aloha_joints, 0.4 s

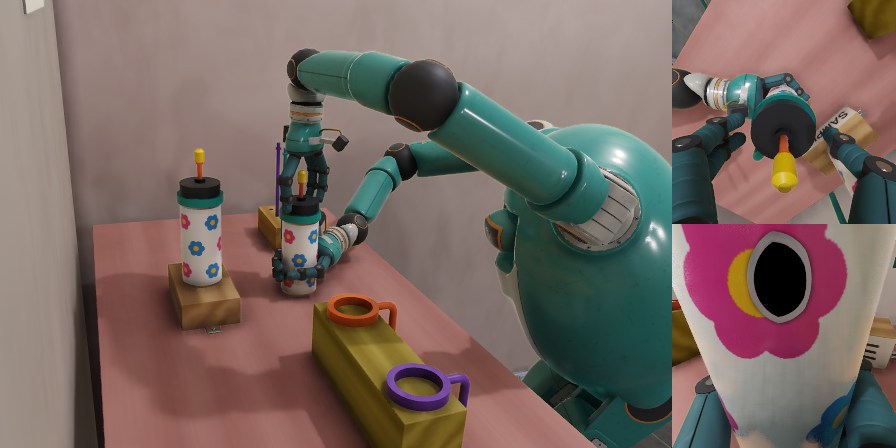R joints 91 42 -84 97 123 17 44, 562 141 49, 43 90 -9, 90 -43 -1, 9, tips 0 -13 142, 12 13 142, -12 13 143. L joints 140 52 -99 81 -61 88 124, 546 101 185, 2 2 -100, 34 94 2, 84, tips 0 51 146, 12 -49 147, -12 -50 147. Torso joints 408. Base. Camera 360 1142 527, 11 -93 -34, -99 -13 5
[2.441, 0.906, -1.732, 1.416, -1.060, 1.528, 2.164, 0.66, 0.000, 0.051, 0.146, 0.012, -0.049, 0.147, -0.012, -0.050, 0.147, 1.590, 0.740, -1.470, 1.695, 2.145, 0.293, 0.767, 0.07, 0.000, -0.013, 0.142, 0.012, 0.013, 0.142, -0.012, 0.013, 0.143, 0.408, 0.000, 0.000, 0.000]

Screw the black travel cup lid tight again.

[2.442, 0.904, -1.732, 1.415, -1.059, 1.529, 2.165, 0.57, 0.000, 0.044, 0.146, 0.012, -0.045, 0.147, -0.012, -0.045, 0.147, 1.590, 0.740, -1.470, 1.695, 2.147, 0.292, 0.768, 0.00, 0.000, 0.012, 0.128, 0.012, 0.007, 0.140, -0.012, -0.002, 0.138, 0.408, 0.000, 0.000, 0.000]
